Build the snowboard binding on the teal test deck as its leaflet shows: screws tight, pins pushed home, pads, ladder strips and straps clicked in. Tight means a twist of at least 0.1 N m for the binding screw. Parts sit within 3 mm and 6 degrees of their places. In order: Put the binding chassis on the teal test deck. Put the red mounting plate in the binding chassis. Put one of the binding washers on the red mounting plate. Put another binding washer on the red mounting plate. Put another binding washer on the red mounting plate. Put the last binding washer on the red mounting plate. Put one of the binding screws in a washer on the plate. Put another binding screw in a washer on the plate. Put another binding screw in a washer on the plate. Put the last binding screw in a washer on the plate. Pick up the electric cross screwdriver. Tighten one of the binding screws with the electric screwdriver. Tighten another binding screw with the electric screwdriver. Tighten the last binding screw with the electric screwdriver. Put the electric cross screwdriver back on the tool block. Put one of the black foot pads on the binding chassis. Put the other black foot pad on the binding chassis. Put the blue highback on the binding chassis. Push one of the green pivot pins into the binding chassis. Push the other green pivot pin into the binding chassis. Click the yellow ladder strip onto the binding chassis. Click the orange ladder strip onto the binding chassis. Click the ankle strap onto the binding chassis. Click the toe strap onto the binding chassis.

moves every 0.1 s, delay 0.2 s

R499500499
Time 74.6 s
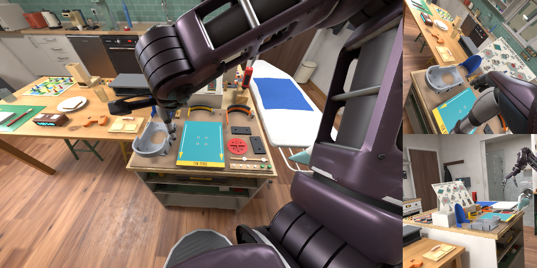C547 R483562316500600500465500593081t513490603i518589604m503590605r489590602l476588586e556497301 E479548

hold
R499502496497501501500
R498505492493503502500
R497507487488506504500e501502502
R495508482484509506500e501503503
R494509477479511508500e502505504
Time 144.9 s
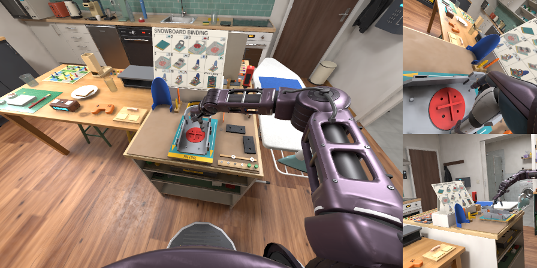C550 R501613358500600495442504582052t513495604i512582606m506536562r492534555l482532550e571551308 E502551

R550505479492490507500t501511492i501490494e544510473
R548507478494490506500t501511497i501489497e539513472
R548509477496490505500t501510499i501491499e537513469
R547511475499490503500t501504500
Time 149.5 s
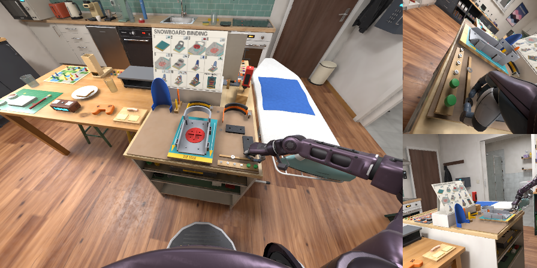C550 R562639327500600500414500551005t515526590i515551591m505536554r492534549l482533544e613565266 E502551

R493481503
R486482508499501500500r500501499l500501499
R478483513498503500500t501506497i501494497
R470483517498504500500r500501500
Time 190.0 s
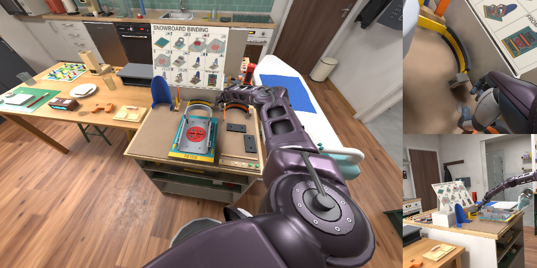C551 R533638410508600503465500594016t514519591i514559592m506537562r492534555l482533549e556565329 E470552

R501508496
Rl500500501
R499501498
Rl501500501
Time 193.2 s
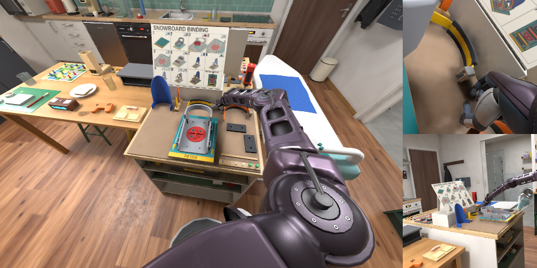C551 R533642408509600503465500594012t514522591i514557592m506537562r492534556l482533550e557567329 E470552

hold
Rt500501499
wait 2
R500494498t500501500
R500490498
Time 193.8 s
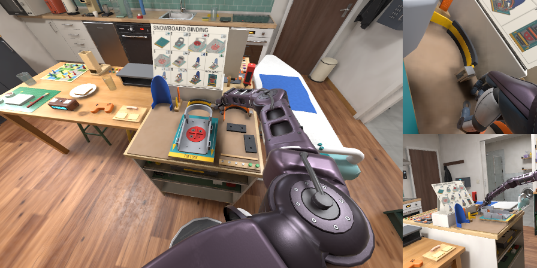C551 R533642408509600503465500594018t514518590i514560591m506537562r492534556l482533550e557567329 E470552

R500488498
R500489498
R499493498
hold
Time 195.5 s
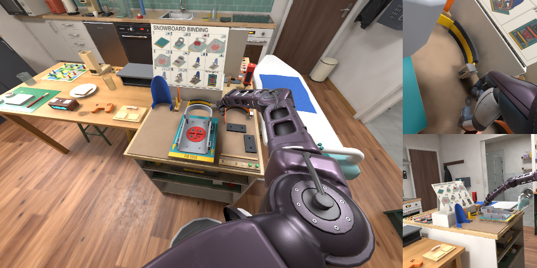C551 R534643406508600503465500594014t514521590i514558591m506537562r492534556l482533550e560566328 E470552

Ri500496500
Rt500501500i500496501
Rt500502500i500496501
Rt501503500i501495500
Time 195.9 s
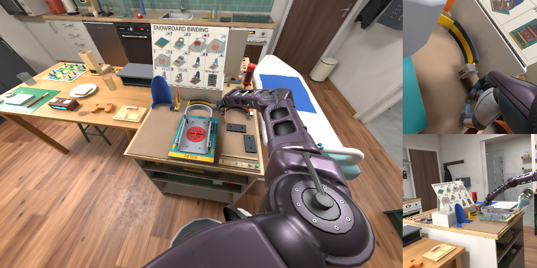C551 R534643406508600503465500594008t514524590i515553591m506537562r492534556l482533550e560566328 E470552

Rt501503500i501495500
Rt500499499i500499499
Rt500502498i500496498m500500499r500500499l500500499
Rt500504498m500500497r500500497l500500498
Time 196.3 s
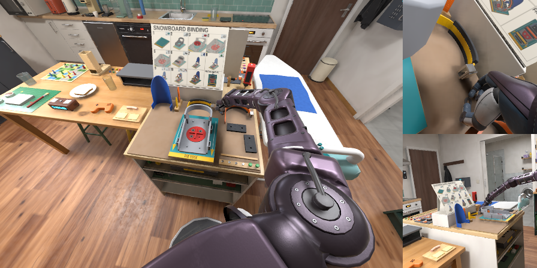C551 R534642406508600503465500594006t514525591i515551592m506537562r492534556l482533550e560566328 E470552

Ri501496498
Rm500500497l501500498
Rm500500497r500500498l501500498
Rr500500498
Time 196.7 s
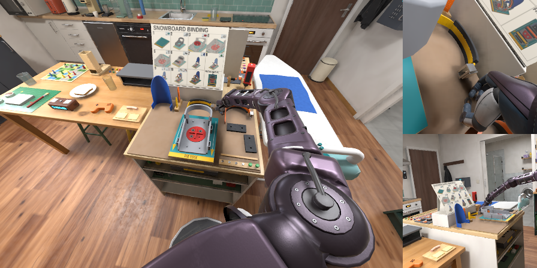C551 R534643406508600503465500594006t514525590i515551592m506537559r492534553l482533548e560566328 E470552

Rm500500497r500500498l500500498
R500499499
R500495499m500500498r500500498l500500498
R500491499
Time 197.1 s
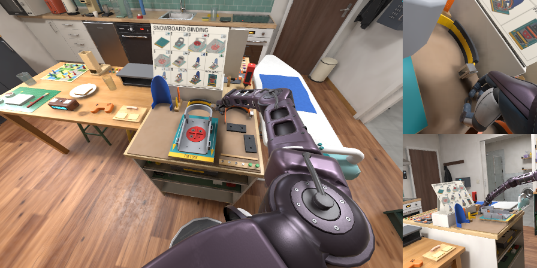C551 R534643406508600503465500594006t514525590i515551592m506537556r492534551l482533546e560566328 E470552

R499486498
R499483498
R497477495501497501500r500501499l500501499
R495471491502493502500e519481495
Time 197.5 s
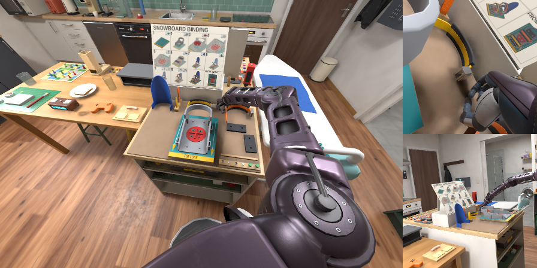C551 R534639406508600503465500594006t514525591i515551592m506537555r492534549l482533544e561564328 E470552

R492465485503487504500e526480491
R488463481504483505500e529482487
R483462478505482505500
R479463476506482504500
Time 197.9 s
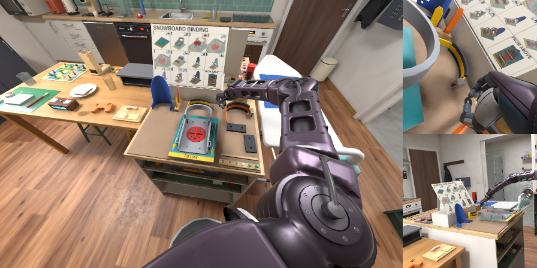C551 R532626402503600507453495588006t514525591i515551592m506537555r492535549l482534544e569557326 E470552

R474465475506483503500
R470468475506484502500
R467472474505486501500
R464475475505488500500
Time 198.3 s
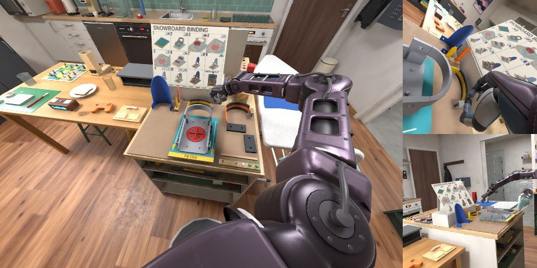C551 R522611393496599516433485573006t514525591i515551592m506537555r492535549l482534544e579551320 E470552

R461479475505490498500
R459483475505491497500
R457487476504493496500e483491510
R456491477504495494500e476489513
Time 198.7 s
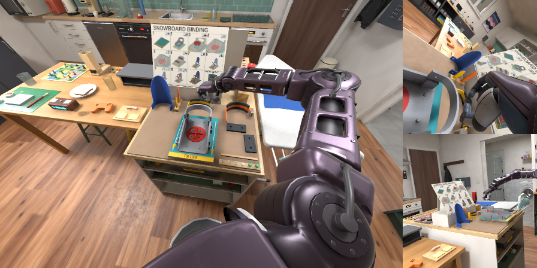C551 R506601383494597523422481559006t514525591i515551592m506537555r492535549l482534544e580548320 E470552

R455494478504496493500
R454496479503497493500
R453498479502498493500t500502500i500498500r499501499
R455500480502499492500t500502501i500498502m499500508r500499507l500498506
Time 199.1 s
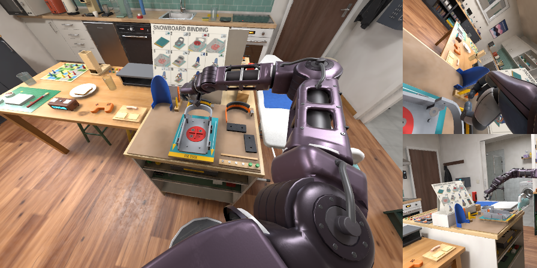C551 R488597375501596528416485552001t514529589i516547590m506537555r492535549l482534544e570544325 E470552

R459501482502500492500t500502501i500498502r500499507
R463502484502500493500t500503501i500497501e457494508
R472502488501500495500t500504501i500496500m500500502e468493504
R485501493501500497500t500504501e481498502
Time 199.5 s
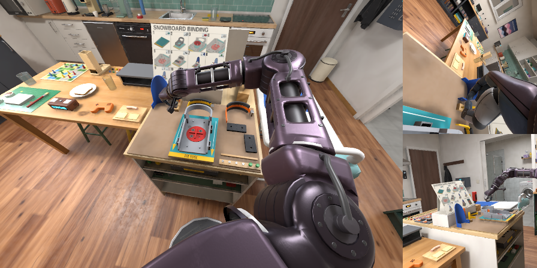C551 R468598366512594531414495551000t515531590i516545592m505537562r492534555l482532549e548542332 E470552

Rt500504500e496499500
R500499498t500502499i500498499
Rt501503498i501496498m500500498r500500498l500501499
Rm500500497l501501498
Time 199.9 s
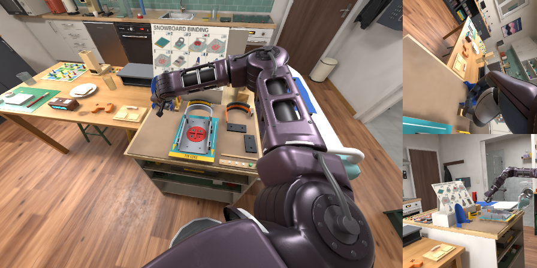C551 R465598365515594532414497551000t514534591i516544592m505536562r492534555l482532550e543541332 E470552

Rr500500497 B500500496
Rm500500498l500500498 B499501485
Rm500500498r500501498l500500498 B499503471
B498504458
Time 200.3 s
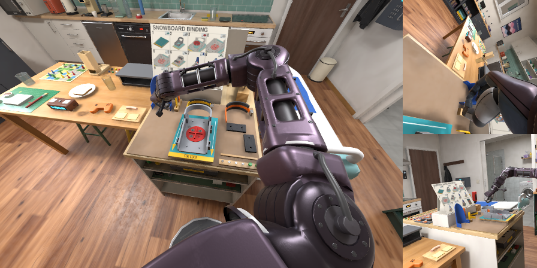C551 R464598365515594532414497551000t515534591i516543592m505536559r492534553l482533548e543540332 E470552

Rt500502498 B498504446
Ri500498498 B497505437
B497506431
B497506429
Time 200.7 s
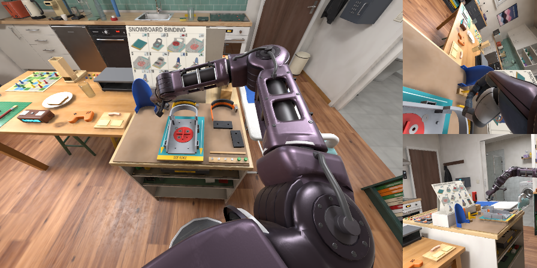C551 R465598365515594532414496551000t515534590i516543592m505536558r492535551l482533546e541540333 E470552

B497506428
B497506433
Rt500502499 B498505439
B498504448
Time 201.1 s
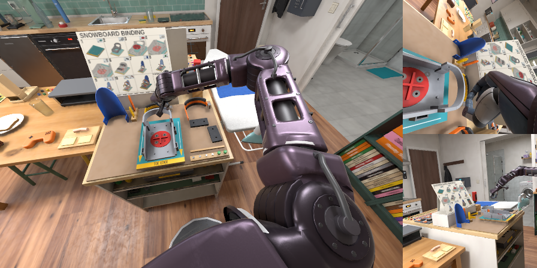C551 R464598365515594532414496551000t515534590i516543591m505536558r492535551l482533546e541540333 E470552

B498504460
B499503474
B500501487
hold
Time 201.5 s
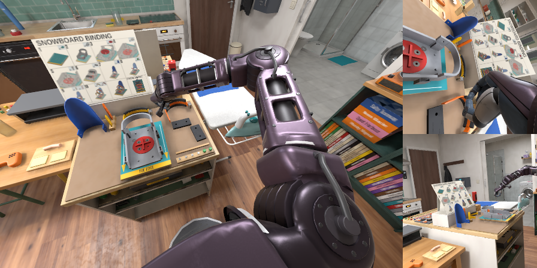C551 R464598365515594532414496551000t514534590i516543591m505536558r492535551l482533546e543540332 E470552

hold
hold
hold
hold
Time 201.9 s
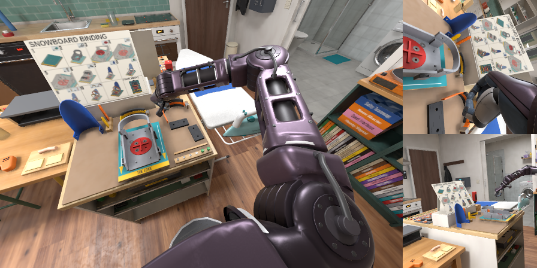C551 R464598365515594532414496551000t514534590i516543591m505536558r492535551l482533546e543540332 E470552

E514499
E542498
E574497
E595496
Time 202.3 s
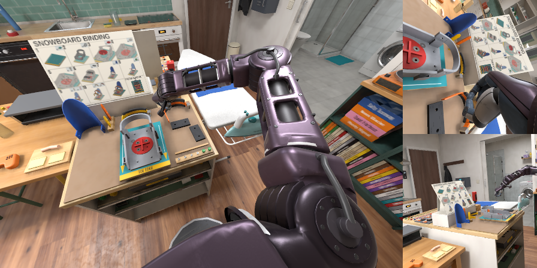C550 R468598366516594531415496553000t514534590i516543591m505536558r492535551l482533546e546540331 E472551

Rt501501499 E597496
Ri501499499 E577497
hold
Rt500502499
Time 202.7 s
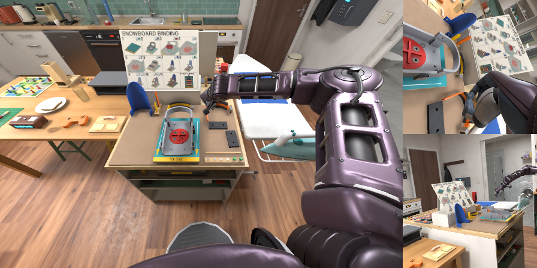C550 R521598369526594523441496581000t515533590i516543591m505536558r492535551l482533546e580541308 E494550

hold
Ri500498499
hold
hold
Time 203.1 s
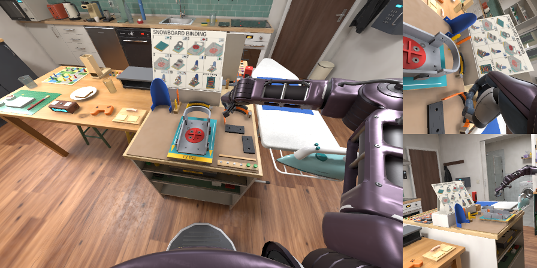C549 R536599367529594520451496587000t515533590i517543591m505536558r492535551l482533546e588541299 E500550

hold
R491497503496503502500t500501500i500499500
R483494508492506505500t500495501i500506501m500500501r500500501l500500501
R476493511489509507500t499488501i499514501m500500504r500500502l500499502
R472494512488511508500t499486500i498517500
R469496511488512508500t499489500i497512500m500500503l500499502
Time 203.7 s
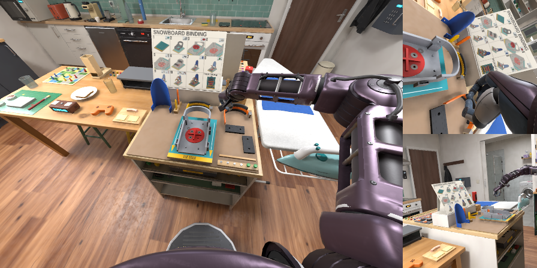C549 R531597369525596511456501590000t515531590i517546592m505536558r492535552l482533547e584540301 E500550

R467500510489513507500r500500502
R465506508491515507500t500498500
R464512507494516506500l500501501e462507511
R464519504497517506500r500499501
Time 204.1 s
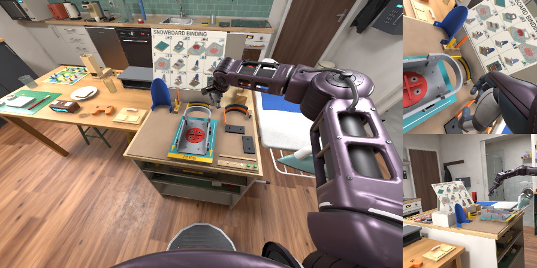C549 R518597373514599490473514595017t513519590i514560592m505536562r492535554l482532549e570541308 E500550

R464525501500518505500
R464531498504518505500
R466535495507517505500
R470538493509516504500
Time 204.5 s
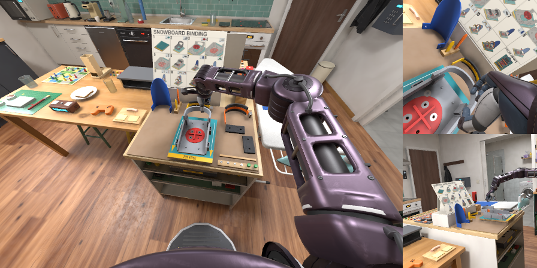C549 R503606375501599484497516599017t514519590i514560592m505536562r492534555l482533550e554546313 E500550

R473538492510515504500
R479530493509511503500e481517499
R485521494507507502500e487511498
R492511496504504501500e492507499
